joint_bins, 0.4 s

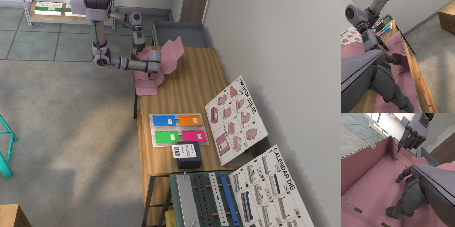R joints -3 -6 84 -148 81 86, 344 -31 817, 0 -1 -100, 3 100 -1, 45, tips 15 5 124, 24 87 126, 5 43 74, -11 40 66, -27 38 60. L joints -17 16 95 -123 74 90, 282 150 836, 1 -7 -100, -16 98 -7, 71, tips 15 13 123, 26 -104 125, 5 -43 74, -11 -40 66, -27 -38 60. Torso joints 578. Base. Camera 60 -1477 2039, 22 64 -73, 97 -17 14

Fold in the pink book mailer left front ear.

128 128 128 128 128 128 126 128 128 128 128 128 128 128 128 128 128 128 128 128 128 128 124 118 137 108 137 128 192 128 128 128 128 127 128 128 128 128 128 128 128 128 128 128 128 128 128 128
